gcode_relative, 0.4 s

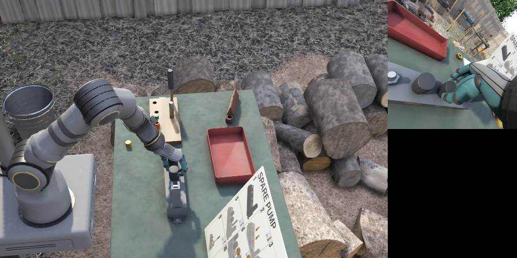R 410 163 83, 0 1 -100, 89 -45 -1, 25, tips 12 19 105, 20 57 105, 5 58 105. Base. Camera 389 -839 1194, 6 73 -68, 100 -9 -1

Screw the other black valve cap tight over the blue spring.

G91 G1 X-0.5 Y0.2 Z-0.2 A-0.4 B0.1 C-44.5 S9.4
M100 (thumb) 0.6 5.1 -2.4
M100 (index) -0.1 -3.0 -0.9
M100 (middle) 0.0 -1.3 -0.9
